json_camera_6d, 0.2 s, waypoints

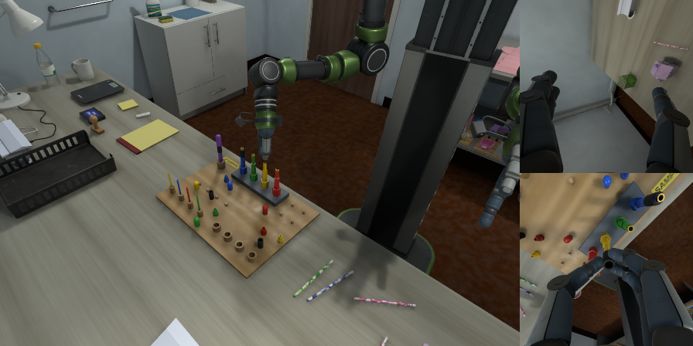R 16 -60 1001, -1 73 68, -5 -68 73, 5, tips 0 -11 146, 12 11 147, -12 11 147. L 369 51 505, -51 84 -19, 31 39 87, 126, tips 0 75 145, 12 -74 147, -12 -74 147. Base. Camera 775, -1 -76 -65
{"right": {"position": [0.016, -0.060, 1.001], "rotation": [-0.999, 0.028, -0.039, -0.048, -0.683, 0.729], "gripper": 0.005, "thumb": [0.000, -0.011, 0.146], "index": [0.012, 0.011, 0.147], "middle": [-0.012, 0.011, 0.147]}, "left": {"position": [0.369, 0.051, 0.505], "rotation": [-0.798, -0.386, 0.462, 0.314, 0.387, 0.867], "gripper": 0.126, "thumb": [0.000, 0.075, 0.145], "index": [0.012, -0.074, 0.147], "middle": [-0.012, -0.074, 0.147]}, "base": [0.000, 0.000, 0.000]}

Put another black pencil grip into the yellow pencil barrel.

{"right": {"position": [0.015, -0.056, 1.004], "rotation": [-0.999, 0.034, -0.034, -0.048, -0.678, 0.733], "gripper": 0.000, "thumb": [0.000, -0.005, 0.143], "index": [0.012, 0.006, 0.145], "middle": [-0.012, 0.006, 0.145]}, "left": {"position": [0.368, 0.051, 0.505], "rotation": [-0.798, -0.386, 0.462, 0.315, 0.387, 0.867], "gripper": 0.126, "thumb": [0.000, 0.075, 0.145], "index": [0.012, -0.074, 0.147], "middle": [-0.012, -0.074, 0.147]}, "base": [0.000, 0.000, 0.000]}
